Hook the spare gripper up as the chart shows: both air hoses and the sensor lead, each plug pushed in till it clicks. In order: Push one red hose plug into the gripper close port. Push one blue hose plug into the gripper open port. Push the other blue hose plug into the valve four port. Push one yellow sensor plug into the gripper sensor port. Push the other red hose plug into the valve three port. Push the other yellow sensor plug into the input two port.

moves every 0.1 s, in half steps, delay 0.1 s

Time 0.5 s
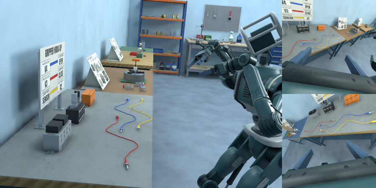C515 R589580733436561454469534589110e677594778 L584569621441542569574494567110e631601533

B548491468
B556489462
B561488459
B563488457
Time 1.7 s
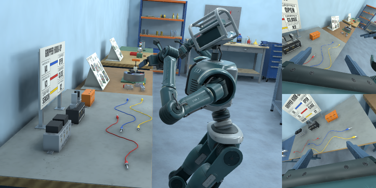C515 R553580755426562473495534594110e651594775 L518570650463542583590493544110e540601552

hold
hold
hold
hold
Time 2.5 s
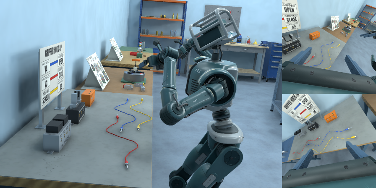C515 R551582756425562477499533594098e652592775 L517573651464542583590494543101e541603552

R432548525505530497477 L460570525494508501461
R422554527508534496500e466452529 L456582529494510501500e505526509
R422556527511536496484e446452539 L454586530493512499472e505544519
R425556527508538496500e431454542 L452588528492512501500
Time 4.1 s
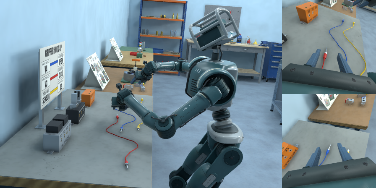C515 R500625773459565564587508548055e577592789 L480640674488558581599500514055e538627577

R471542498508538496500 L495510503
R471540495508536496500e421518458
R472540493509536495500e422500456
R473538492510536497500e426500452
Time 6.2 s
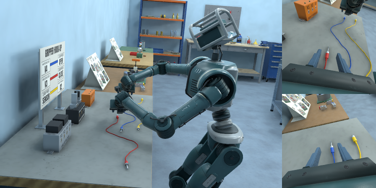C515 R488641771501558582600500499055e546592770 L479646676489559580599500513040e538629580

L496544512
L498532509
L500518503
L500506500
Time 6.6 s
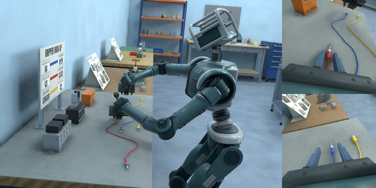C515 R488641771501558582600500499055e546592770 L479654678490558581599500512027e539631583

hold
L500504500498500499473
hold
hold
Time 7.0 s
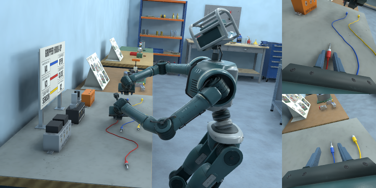C515 R488641771501558582600500499055e546592770 L478654678490559580599499512016e539631583

hold
hold
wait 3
L498486499500498500500
L496466499500492500500
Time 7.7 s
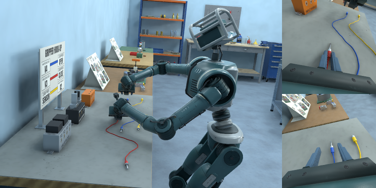C515 R488641771501558582600500499055e546592770 L479654678490559580599499513012e538631582

L488440496500484500500
L483430492500476500500
L479440491500470500500
L477464490500468500500
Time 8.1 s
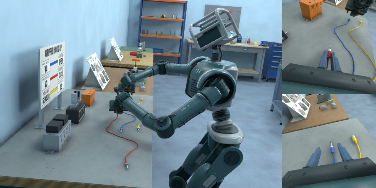C515 R488641771501558582600500499055e546592770 L476641677479559578596500526012e536626579

L477482487502466501500
L478494485502464501500
L478498485500464500500
L476498486500464500500
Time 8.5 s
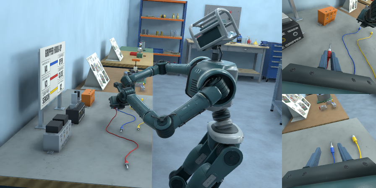C515 R488641771501558582600500499055e546592770 L471638674459558570586500550012e538627578

L477498484500464500500
L477500484500464500500
L478498485500464500500
L478498483500464500500
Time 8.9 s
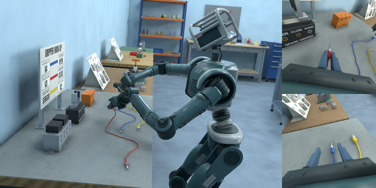C515 R488641771501558582600500499055e546592770 L466638670442558557570500572012e538630581

L478498483502464501500
L478500483502464501500
L480500484500464500500
L481500485498464499500e481478511
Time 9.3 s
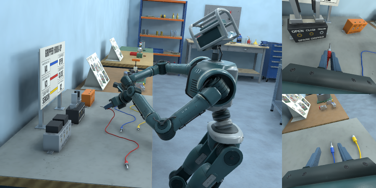C515 R488641771501558582600500499055e546592770 L461637666428558539548500588012e539633587

L481500485500466500500e457434486
L475504480500466500500e448412482
L468516482498464499500e452418503
L460524486498466499500e463438524
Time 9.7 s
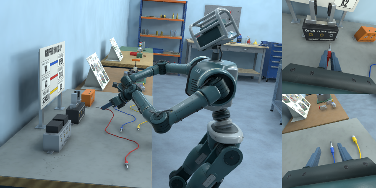C515 R488641771501558582600500499055e546592770 L456638663420557519524500597012e529617585

L461524492500472500500e475460531
L465520495503480500500e485478529
L478514498501490498500e491486521
L490508500500496500500e494488511
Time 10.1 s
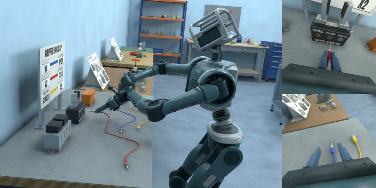C515 R488641771501558582600500499055e546592770 L448642661418557504505500600012e526611591

L497504500500498500500e495486503
Le494488501
hold
L498500499e496486499
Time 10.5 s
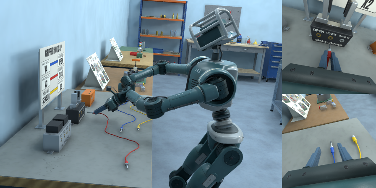C515 R488642771501558582600500499055e546592770 L447643661418557503504500600012e525609592

Le494482501
hold
hold
L500500500
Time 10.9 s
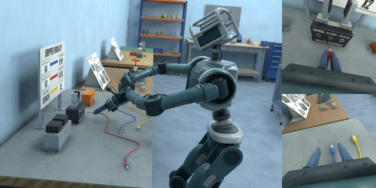C515 R488641771501558582600500499055e546592770 L447643661418557503504500600012e524607591

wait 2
L487502497500498500500e493480505
L472502496e490470510
L471500498e490478515
L477500500
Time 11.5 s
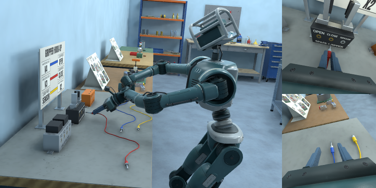C515 R488641771501558582600500499055e546592770 L444644660418557502503500600012e523603593

L482498501
L482500501
L480500502
L482500501
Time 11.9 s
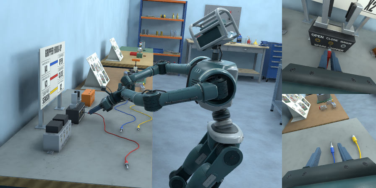C515 R488641771501558582600500499055e546592770 L439643661418558502503500600012e522602596

L488500498
hold
hold
L488500498
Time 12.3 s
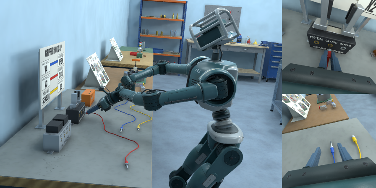C515 R489641771501558582600500499055e546592770 L438643661418558503503500600012e522602596

L480500499
L474500500
L476500499
L470498499
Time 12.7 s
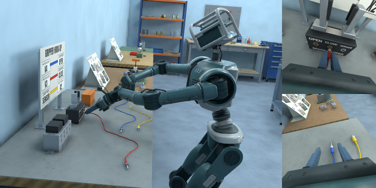C515 R489641771501558582600500499055e546592770 L435644661419559502503500600012e522602599

L466498498
L476498499
hold
hold
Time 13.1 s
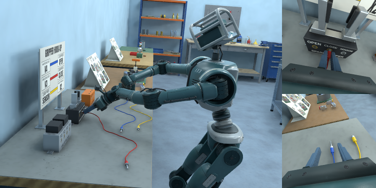C515 R489641771501558582600500499055e546592770 L433644661419559502503500600012e522602601

hold
hold
L494498498
L502498497e496488492
L502498497500498503500e499488492
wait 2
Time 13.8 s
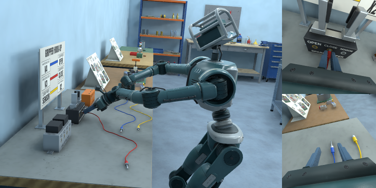C515 R488642771501558582600500499055e546592770 L433643661418558502503500600012e521600600

hold
R503512502500500500488 L504500498500500500515
R507528508500502500475e498496499 L504498498500500500516
R508542512e495492496 L511488499
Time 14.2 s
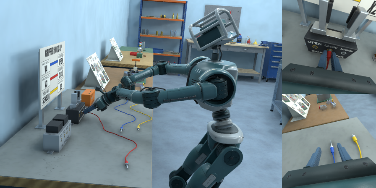C515 R489644772502558582600500498043e546592770 L433643661418558503503500600024e522600599

R506546512502502501484e494498495 L518476499500498500507
R505540509e500508497 L528464500
R502528507500500500473e503510500 L534456499
R502516504e498502499 L531456499
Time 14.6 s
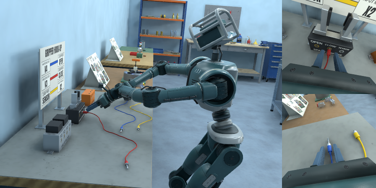C515 R490652774502557582600500497019e545593769 L439636661418557502502500600031e521597595

Re500502500 L524474499
L510486500
hold
L500502500
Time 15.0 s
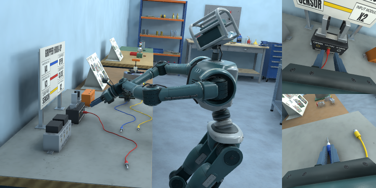C515 R490653774502557582600500497012e545593769 L442632661418557502502500600031e521595593

hold
R500500500 L501500498500500500503
R496486492500496500500 L507496488
R492466481500490500500 L514492470500500500505
R486446463500484500500e492460497 L527486447
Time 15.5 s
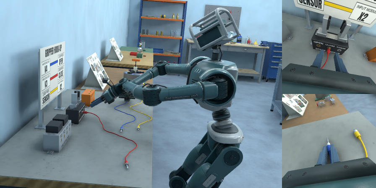C515 R490651773500557582600500499012e545591769 L443632659418557502502500600036e522595589

R480438445500478500500 L535482431500500500503
R473446425500472500500 L541478420
R470464410500468500500e470458464 L544478415500502500503e515494448
R467482397502466501500e462464452 L544476412e539484406
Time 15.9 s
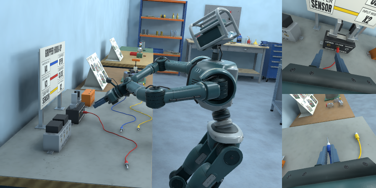C515 R485640760485557581598500517012e541582765 L451628644418557502502500600042e526593572

R467492390500466500500 L544474410500502500503
R467498390500464500500 L545474411
R467500390500464500500 L544476415500500500503
R467502387500464500500 L544476412
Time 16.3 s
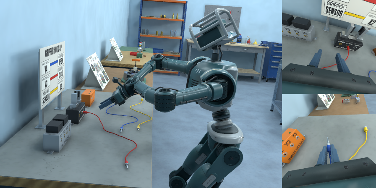C515 R478638736465556575591500542012e534581753 L461622625418557503503500600048e538590553

R467498387500466500500 L544476412500500500503
R469498388500466500500e474492439 L544476412
R469500388500464503500 L543476414498500499503
R469498388500464503500 L541478420e582478442
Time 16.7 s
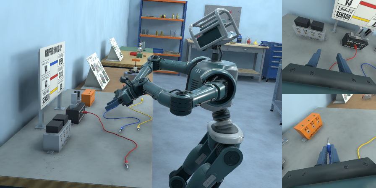C515 R472638712447556564577500564012e528580740 L470617606418557503503500600054e554587537

R469498388500464500500 L537480427
R469498388500464500500 L528484446
R470498387500464500500 L519490464
R470500387500464500500 L509496482
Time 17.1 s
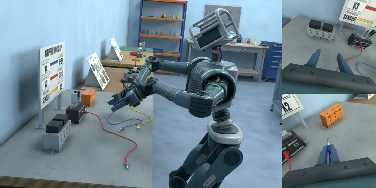C515 R465638688432555548557500582012e525581727 L477613593418557503504501600054e568585530

R470500387500464500500e494498437 L502498494500500500500
R471500385500464503500
R469500388500464503500
R463510402500462500500
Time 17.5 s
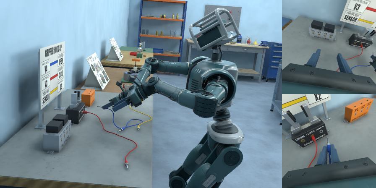C515 R459638663421555529534500594012e524582713 L478613591418557503504501600054e569584530

R456516424500462500500
R456522452500468500500 L500500500
R460524476500474500500
R471520492500482500500
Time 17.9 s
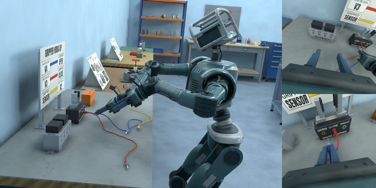C515 R450641648417555509510500599012e525586708 L478613591418557503504501600054e569584530

R483512502
R492506504499496502500
hold
R499502502500500500500
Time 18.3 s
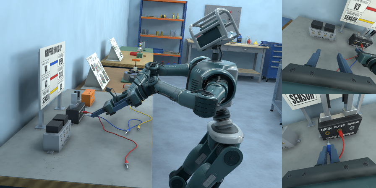C515 R447644648416554503503500600012e524587709 L478613591418557503504501600054e569584530

hold
hold
hold
hold
R487500500500500497500
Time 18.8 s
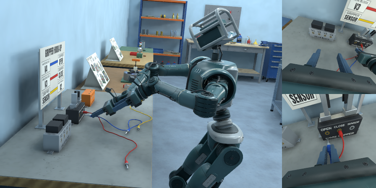C515 R447644648416554503504500600012e525587709 L478613591418557503504501600054e569584530

R476500501
R475500503500500497500
R480498502
R484498500
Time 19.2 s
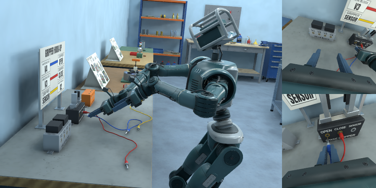C515 R442644648417556503504500600012e525588707 L478613591418557503504501600054e569584530

R484500500
R482500501
R482498501
hold
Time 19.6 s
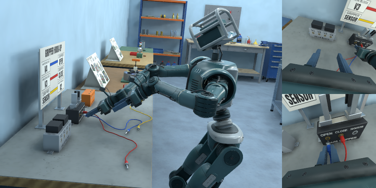C515 R439644649417556503504500600012e525589705 L478613591418557503504501600054e569584530

hold
R497500500
hold
R496500499
R490500500
R482500501
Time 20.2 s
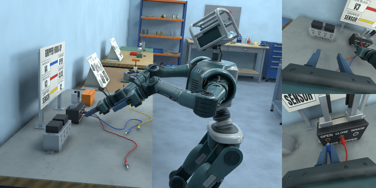C515 R438644649418556503504500600012e525590704 L478613591418557503504501600054e569584530

R476500501
R475498503
R470498502
R466498504
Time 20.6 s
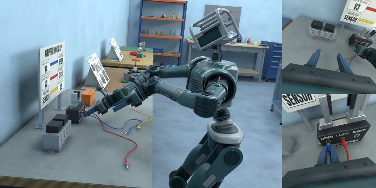C515 R436644648418557503504500600013e526591702 L479613591418557503504501600054e569584530

R472498503
hold
hold
hold
